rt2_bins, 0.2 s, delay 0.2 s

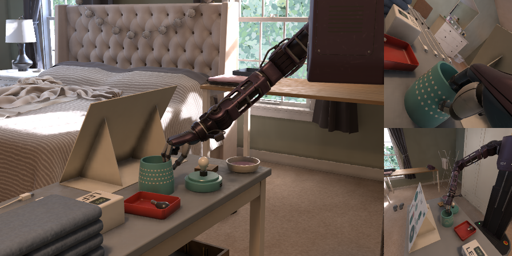R 530 -176 73, 28 18 -94, 79 51 33, 1, tips 12 32 104, 20 46 105, 4 46 105, -8 33 50, -18 33 45. Base. Camera -31 1165 516, 34 -91 -22, -94 -35 -1

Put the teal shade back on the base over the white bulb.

0 128 128 143 128 128 128 255 128 128 128 128 128 128 128 128 128 128 128 128 128 128 128 128 128 128
